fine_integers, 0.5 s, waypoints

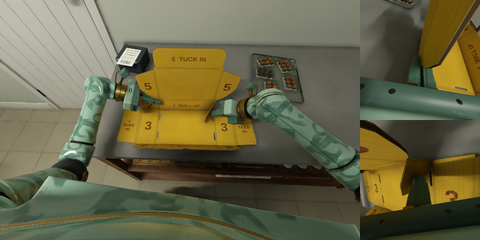R 474 -83 45, 29 57 -77, 22 -82 -52, 0. L 489 142 65, 13 -93 -35, -99 -14 1, 3. Base. Head 8 61. Camera 154 9 535, 48 7 -87, 14 -99 0
47378,-8262,4503,-25049,-1662,-4625,0,48858,14164,6546,15909,-13693,10941,252,0,0,0,1411,10613

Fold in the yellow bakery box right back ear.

48168,-6009,5617,-25998,105,-5442,0,48908,14048,5713,16029,-13713,10968,13,10,3,1,1409,10612
